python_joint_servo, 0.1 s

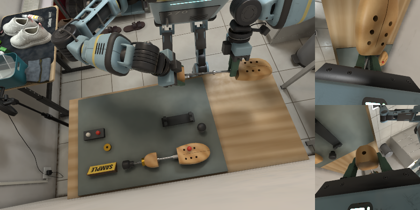R joints 127 39 -80 106 -62 77 -18, 454 -64 181, -18 50 -85, -98 0 20, 54. L joints 146 37 -94 128 -94 87 1, 455 120 182, 43 0 -90, 90 0 43, 15. Torso joints 332. Base. Camera 793 -101 787, -35 -8 -93, 4 99 -10
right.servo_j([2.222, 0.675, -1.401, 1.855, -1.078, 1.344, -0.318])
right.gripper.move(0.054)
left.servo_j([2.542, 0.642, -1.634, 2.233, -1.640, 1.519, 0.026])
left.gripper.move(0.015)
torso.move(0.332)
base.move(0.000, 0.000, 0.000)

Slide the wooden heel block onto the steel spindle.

right.servo_j([2.224, 0.662, -1.401, 1.849, -1.080, 1.342, -0.311])
right.gripper.move(0.044)
left.servo_j([2.544, 0.642, -1.633, 2.234, -1.638, 1.521, 0.026])
left.gripper.move(0.000)
